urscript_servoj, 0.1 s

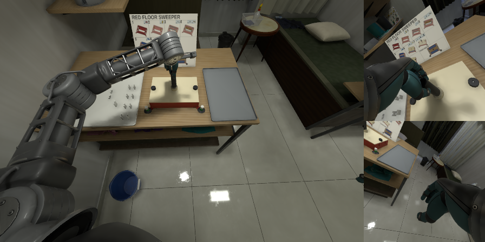R joints 64 97 -49 120 96 -65 8, 451 -408 1076, 0 0 -100, 95 30 0, 36, tips 15 21 124, 24 72 126, 6 72 125, -10 41 66. L joints 81 48 -73 91 48 -94 79, 644 322 1008, 0 0 -100, -74 -67 0, 19, tips 16 -30 123, 24 -64 125, 5 -64 124, -10 -40 63. Torso joints 296. Base. Head 29 61. Camera 217 32 1442, 42 23 -88, 49 -87 0
servoj([1.1233, 1.7003, -0.8618, 2.0992, 1.6709, -1.1269, 0.1437]) # right
rq_move(160) # right
set_thumb([0.015, 0.021, 0.124]) # right
set_index([0.024, 0.072, 0.126]) # right
set_middle([0.006, 0.072, 0.125]) # right
set_ring([-0.010, 0.041, 0.066]) # right
servoj([1.4218, 0.8394, -1.2813, 1.5892, 0.8302, -1.6485, 1.3706]) # left
rq_move(205) # left
set_thumb([0.016, -0.030, 0.123]) # left
set_index([0.024, -0.064, 0.125]) # left
set_middle([0.005, -0.064, 0.124]) # left
set_ring([-0.010, -0.040, 0.063]) # left
set_torso([0.296])
set_base([0.000, 0.000, 0.0000])
set_head([0.5091, 1.0711])

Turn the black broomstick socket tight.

servoj([1.1222, 1.7024, -0.8636, 2.1003, 1.6700, -1.1244, 0.1430]) # right
rq_move(159) # right
set_middle([0.006, 0.073, 0.125]) # right
set_ring([-0.010, 0.040, 0.065]) # right
servoj([1.3943, 0.9743, -1.2565, 1.6573, 0.9882, -1.3323, 0.9004]) # left
rq_move(245) # left
set_thumb([0.019, -0.060, 0.110]) # left
set_index([0.021, -0.046, 0.119]) # left
set_middle([0.005, -0.050, 0.118]) # left
set_ring([-0.010, -0.040, 0.060]) # left
set_torso([0.298])
set_base([0.000, 0.000, 0.0002])
